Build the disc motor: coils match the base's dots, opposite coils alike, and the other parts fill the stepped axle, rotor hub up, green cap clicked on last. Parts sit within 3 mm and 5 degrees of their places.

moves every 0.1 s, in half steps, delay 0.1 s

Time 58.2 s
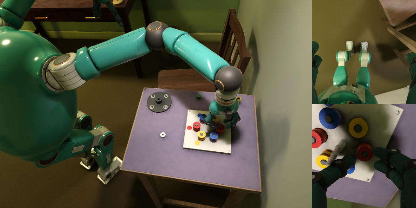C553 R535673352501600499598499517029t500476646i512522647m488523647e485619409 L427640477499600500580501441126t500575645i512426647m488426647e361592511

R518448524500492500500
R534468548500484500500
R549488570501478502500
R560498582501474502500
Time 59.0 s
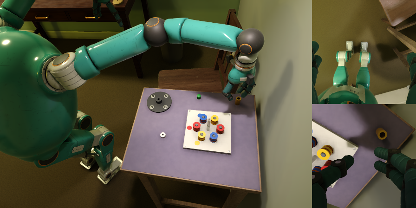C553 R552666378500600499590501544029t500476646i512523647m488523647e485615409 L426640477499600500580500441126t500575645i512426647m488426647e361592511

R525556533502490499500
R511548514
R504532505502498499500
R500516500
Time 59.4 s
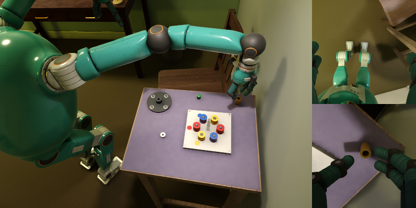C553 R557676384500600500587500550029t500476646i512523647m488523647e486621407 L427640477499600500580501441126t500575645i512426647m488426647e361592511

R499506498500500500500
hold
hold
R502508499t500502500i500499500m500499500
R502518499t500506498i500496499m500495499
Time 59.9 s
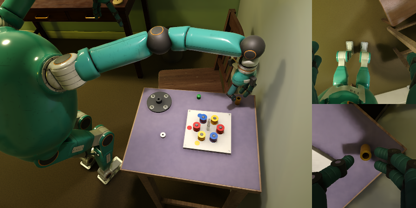C553 R557677384500600500586500550029t500476646i512523647m488523647e486622407 L427640477499600500580500441126t500575645i512426647m488426647e361592511

R499522498t500502500i500498500m500498500
R500520500t500506498i500495499m500495499
Rt500501500i500499500m500499500
R500504500t500505499i500496499m500495499
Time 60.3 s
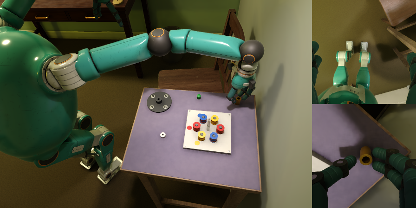C553 R557682384500600500586500550021t500481644i512520646m488519646e486625407 L427640477499600500580501441126t500575645i512426647m488426647e361592511

Rt500497501i500500501m500501500
hold
Rt500501501i500498501m500498501
Ri500495500
R501502502i500494500
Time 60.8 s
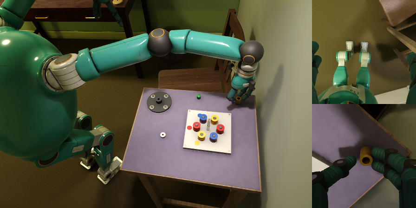C553 R557682384500600500586500550022t500480645i512519647m488519646e486625407 L427640477499600500580501441126t500575645i512426647m488426647e361592511

Rt500504500i500494500m500495500
Rt500504500i500495500m500495500
Rt500502501i500497500m500495500
Rt500502499i500497499m500498499
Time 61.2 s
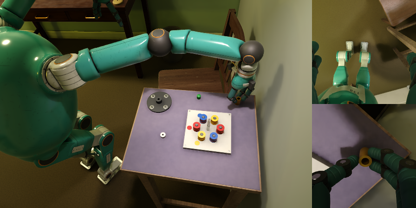C553 R557682384500600500586500550012t500484645i512513647m488515647e486625407 L427640477499600500580501441126t500575645i512426647m488426647e361592511

Rt500507497i500494497m500495497
Rt500512494i500491496m500492496
Rt500509496i500494497m500494497
R496490497m500493498
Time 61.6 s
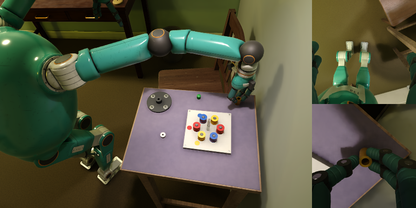C553 R557682384500600500586500550009t500486645i512511646m488513646e486625407 L427640477499600500580501441126t500575645i512426647m488426647e361592511

R489478492
R474460477
R457442461
R441428446
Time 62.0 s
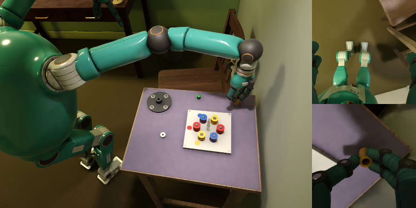C553 R555678382500600500586500550009t500486645i512511646m488513647e485622410 L427640477499600500580501441126t500575645i512426647m488426647e361592511

R430422438t500508497i500494498m500492497e484446521
R424430434t500510497i500493498m500491497
R424442434t500511496i500492498m500490496
R427462435i500492497
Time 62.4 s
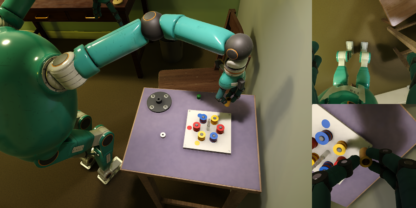C553 R540662369501600500587499550009t500486645i512511646m488513647e482612415 L426640477499600500580501441126t500575645i512426647m488426647e361592511

R432480437t500511495
R445494451m500490496
R464502466
R482504482t500509496i500494498m500491497
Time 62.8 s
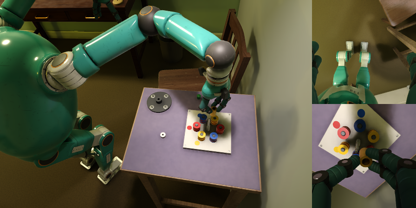C553 R527657357501600500587499550008t500487645i512511646m488513646e481608415 L427640477499600500580501441126t500575645i512426647m488426647e361592511

R495504494t500507497i500495498m500493497
hold
hold
hold
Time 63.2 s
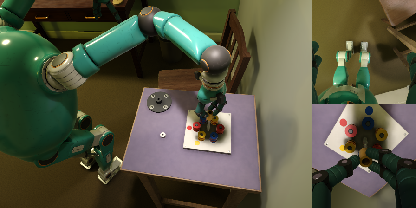C553 R524657354500600500586500550008t500486645i512511646m488513646e481608414 L427640477499600500580501441126t500575645i512426647m488426647e361592511

R498504501503502496500
R498508501507502492500
R501514502
R500518500
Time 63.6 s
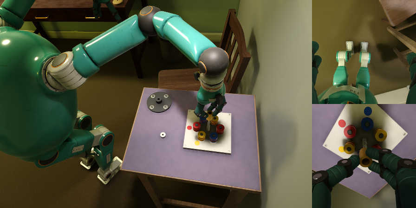C553 R524658354503600502587496549008t500486645i512511646m488513646e481608414 L427640477499600500580501441126t500575645i512426647m488426647e361592511

R500522500
R500522500
R501524502
R500524500
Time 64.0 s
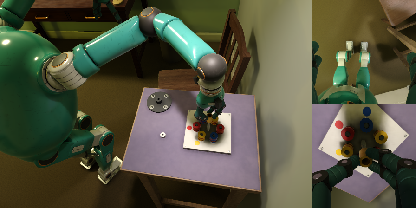C553 R524663354504600503587495549008t500486645i512511646m488513646e481609415 L427640477499600500580501441126t500575645i512426647m488426647e361592511

R500524500
R500526500
R498526501
R498524501
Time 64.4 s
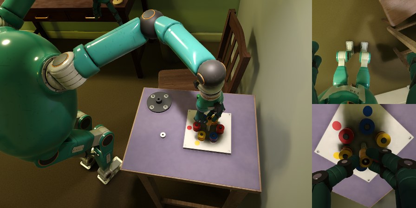C553 R524667354504600503587495549008t500486645i512511646m488513646e482612415 L427640477499600500580501441126t500575645i512426647m488426647e361592511

R500524500
R500524500
R500522500
R500518500
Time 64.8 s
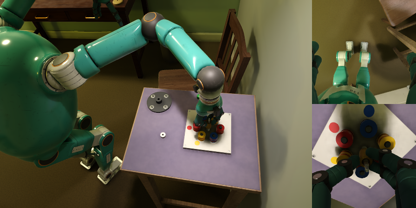C553 R524673354503600503587496549008t500486645i512511646m488513646e482614416 L427640477499600500580500441126t500575645i512426647m488426647e361592511

R500516500
R500514500
R500512500
R500510500
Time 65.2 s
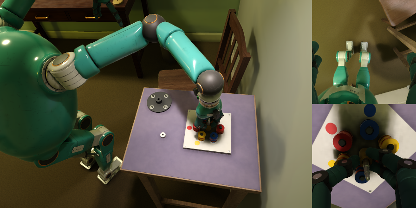C553 R524677354504600503587495549008t500486645i512511646m488513646e482616416 L427640477499600500580501441126t500575645i512426647m488426647e361592511

R500506500
hold
hold
hold
Re498474496 Le502500499
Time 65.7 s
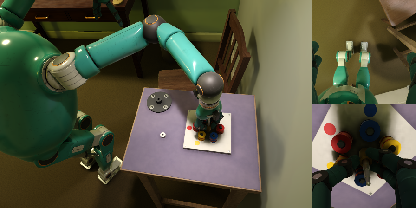C553 R524679354504600503587495549008t500486645i512511646m488513646e483617416 L427640477499600500580501441126t500575645i512426647m488426647e361592511

Re494452492
Re494448487
Re493450486
R501500502t500506498i500497499m500495498e493456486
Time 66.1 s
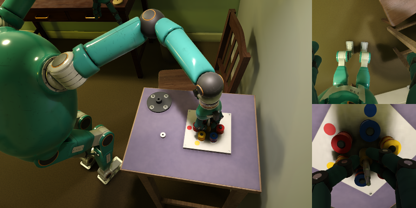C553 R524679354504600503587495550008t500486645i512511646m488513646e482609414 L426640477499600500580501441126t500575645i512426647m488426647e361592511

R501502502t500502499i500499499m500498499e494472492
R500502500t500499500i500501500m500501500e498490496
Rt500498500i500502500m500502500
Rt500497500i500503500m500503500
